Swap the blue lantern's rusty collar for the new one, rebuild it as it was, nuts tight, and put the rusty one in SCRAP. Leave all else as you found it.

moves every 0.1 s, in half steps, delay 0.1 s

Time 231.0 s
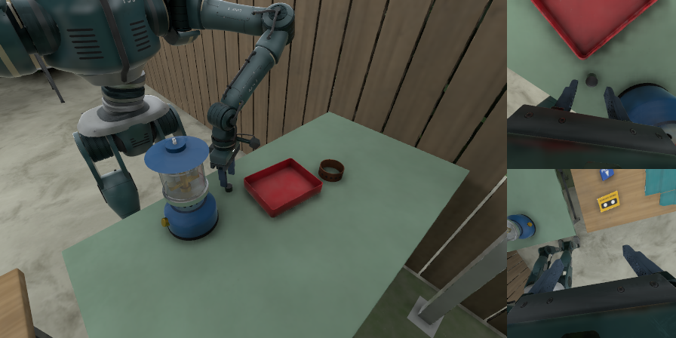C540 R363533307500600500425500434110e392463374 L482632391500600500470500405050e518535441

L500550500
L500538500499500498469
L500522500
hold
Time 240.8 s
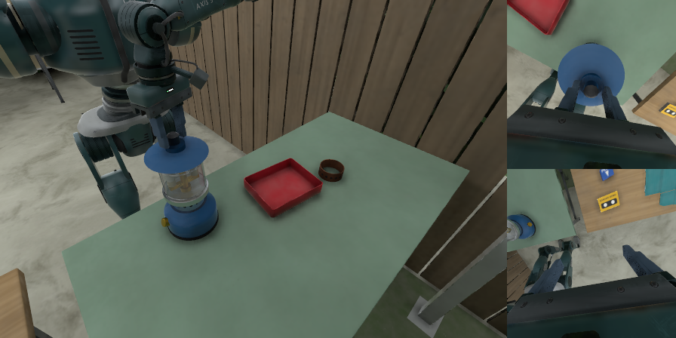C540 R363532307500600500425500434110e392463375 L458575361500600499461499408042e502507421

L500500500500418500477
L499500498500458500500
hold
hold
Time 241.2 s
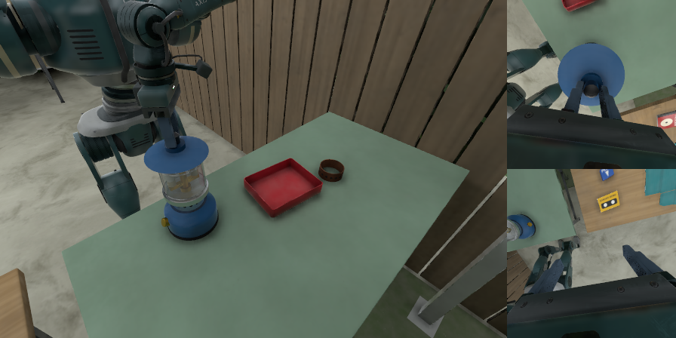C540 R363532307500600500425500434110e392463374 L458575361500600500507500400027e501505421

hold
hold
L502500499498522501493
L502500499498562501504e506510501
L502500499500596500500
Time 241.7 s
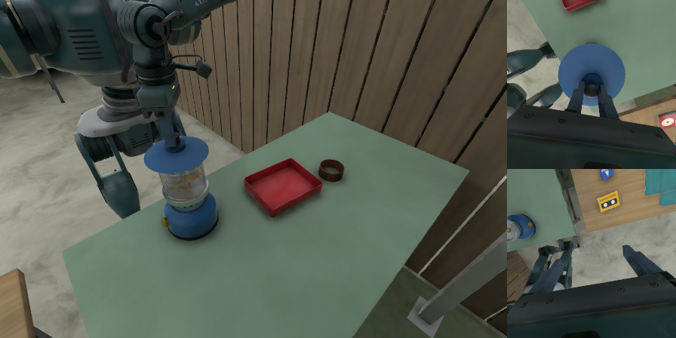C540 R363532307500600500425500434110e392463374 L458575361500600500506500400025e501505421

L502500499500614500500e507518500
L500500497498620501500
L500500497498622501500
L500500497498622501500e507520500
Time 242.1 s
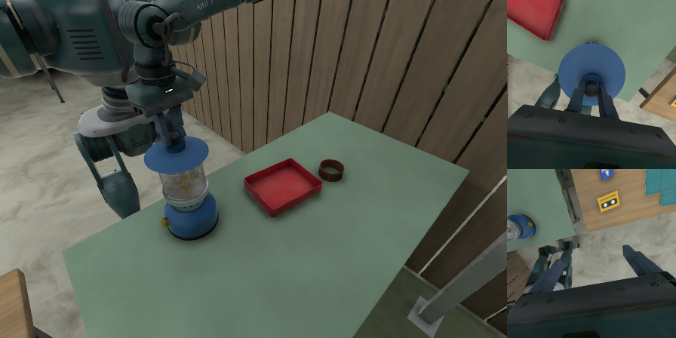C540 R363533307500600500425500434110e392463374 L458575361500600500432499427025e503509421

L500500497498624501500
L500500497498624501500e504514499
L500500497498622501500
L499500496498622501500
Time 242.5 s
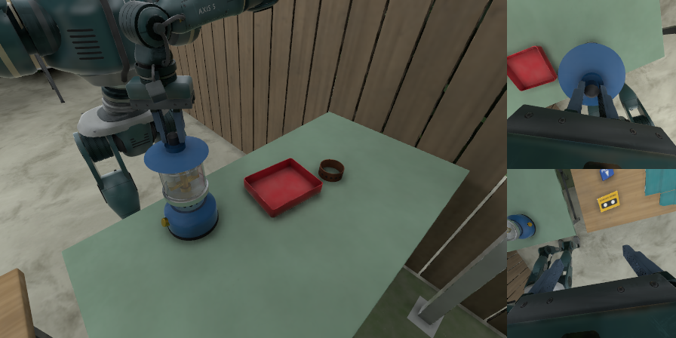C540 R363532307500600500425500434110e392463374 L458575362500600500400500506025e504513421

L499500496501622502500e502514499
L498500497501622502500
L499500498498622501500
L499500498500622503500
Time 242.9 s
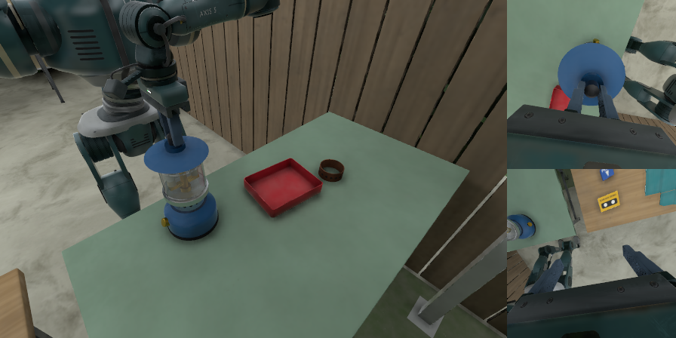C540 R363533307500600500425500434110e392464375 L459575361500600500441500581025e504516420

L499500498501622502500e500510497
L497500500500622500500
L497500500500622500500
L497500500500620500500e502512499
